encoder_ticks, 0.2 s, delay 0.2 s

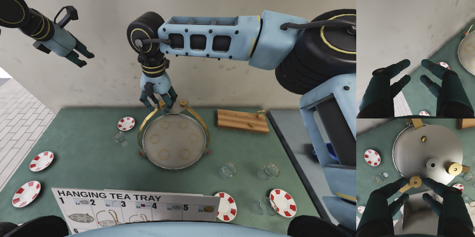R joints 113 3 -100 79 -67 87 2, 442 63 300, 1 -1 -100, -31 -95 0, 30, tips 19 -23 131, 19 23 131, -19 22 131, -19 -22 131. L joints 103 67 -79 103 77 -79 81, 579 327 409, 64 0 -77, -54 -71 -45, 21, tips 19 18 131, 19 -18 131, -19 -18 131, -19 18 131. Torso joints 680. Base. Head 0 52. Camera 129 2 633, 61 0 -79, 0 -100 0
3329,2079,912,2946,1289,3032,2065,30,19,-23,131,19,23,131,-19,22,131,-19,-22,131,3224,2813,1149,3221,2923,1148,2969,21,19,18,131,19,-18,131,-19,-18,131,-19,18,131,680,0,0,2048,2047,2641

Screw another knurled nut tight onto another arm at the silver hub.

3311,2099,936,2967,1264,3046,1837,30,19,-24,131,19,24,131,-19,23,131,-19,-23,131,3224,2814,1149,3221,2922,1149,2969,21,19,19,131,19,-19,131,-19,-19,131,-19,18,131,680,0,0,2048,2048,2641
